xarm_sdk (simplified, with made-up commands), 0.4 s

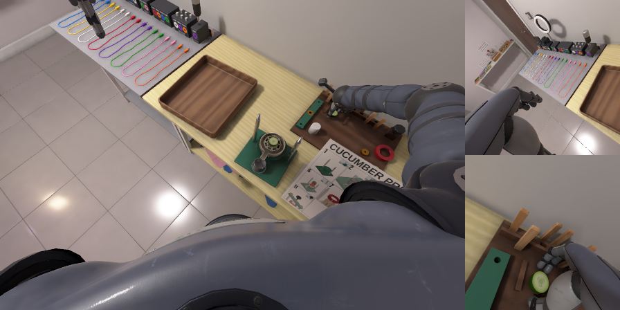R 538 -581 25, 0 0 -100, 43 -90 0, 46, tips 15 17 125, 24 77 125, 6 77 126, -10 40 66, -22 39 60. L 561 170 524, 1 0 -100, -97 -26 0, 96, tips 15 12 123, 21 -106 124, 4 -106 125, -13 -107 122, -28 -104 102. Base. Head -12 66. Camera 109 -13 754, 40 -8 -91, -21 -98 0
right.set_servo_cartesian([537.9, -580.8, 25.1, -180.0, 0.0, 25.2])
right.set_gripper_position(403)
right.move_thumb(14.8, 16.7, 124.6)
right.move_index(24.0, 77.4, 125.0)
right.move_middle(6.2, 77.1, 125.6)
right.move_ring(-9.6, 40.3, 65.9)
right.move_little(-21.5, 38.6, 59.8)
left.set_servo_cartesian([560.6, 169.6, 524.4, -179.7, -0.1, -74.9])
left.set_gripper_position(850)
left.move_thumb(15.1, 12.0, 123.1)
left.move_index(21.1, -105.7, 124.2)
left.move_middle(4.0, -106.2, 125.3)
left.move_ring(-12.5, -106.9, 121.5)
left.move_little(-28.1, -104.4, 102.2)
base.move(0.0, 0.0, 0.0)
head.move(-12.0, 66.1)

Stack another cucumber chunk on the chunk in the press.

right.set_servo_cartesian([536.8, -581.7, 24.9, -180.1, 0.0, 25.2])
right.set_gripper_position(321)
right.move_thumb(14.8, 21.7, 124.6)
right.move_index(24.0, 73.4, 125.9)
right.move_middle(6.2, 72.1, 125.6)
right.move_ring(-9.6, 39.6, 65.5)
right.move_little(-21.4, 38.6, 59.9)
left.set_servo_cartesian([560.3, 169.7, 524.5, -179.7, -0.1, -74.9])
